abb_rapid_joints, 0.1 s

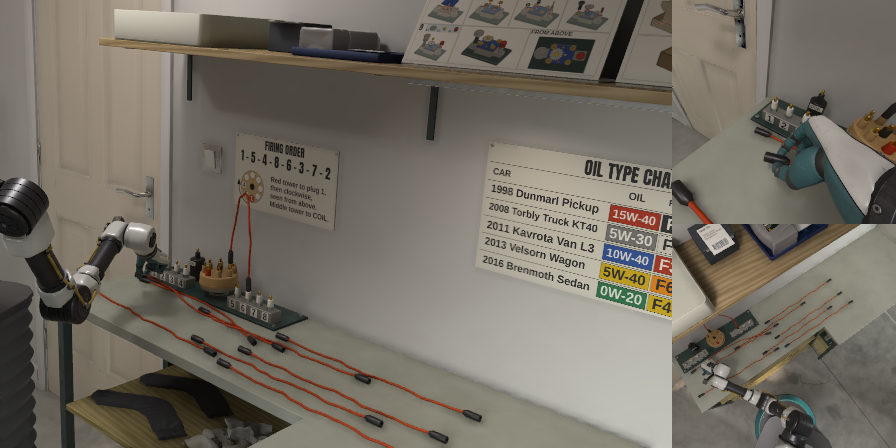R joints 32 0 86 7 -67 28, 649 -185 864, 22 40 -89, 94 -34 8, 3, tips 16 34 124, 17 59 126, 7 45 63, -10 43 56, -22 41 51. Torso joints 316. Base. Camera -1340 -1064 1595, 96 15 -25, 17 -98 6
MoveAbsJ [32.2,-0.5,86.2,7.0,-66.7,28.0], vmax, fine, tool0;
g_MoveTo 2.8;
Set_thumb [16.2,34.0,124.1];
Set_index [17.2,58.9,125.5];
Set_middle [6.9,44.7,63.2];
Set_ring [-10.2,42.6,56.3];
Set_little [-21.8,41.5,51.4];
Set_torso [315.7];
Set_base [0.0,0.0,0.0];

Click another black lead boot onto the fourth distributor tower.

MoveAbsJ [34.1,-1.3,88.0,3.2,-70.4,19.7], vmax, fine, tool0;
g_MoveTo 0.0;
Set_thumb [17.7,49.4,118.4];
Set_index [19.2,42.3,119.4];
Set_middle [6.8,44.7,63.0];
Set_ring [-10.6,42.4,56.1];
Set_little [-21.4,41.2,51.7];
Set_base [0.2,0.1,0.0];
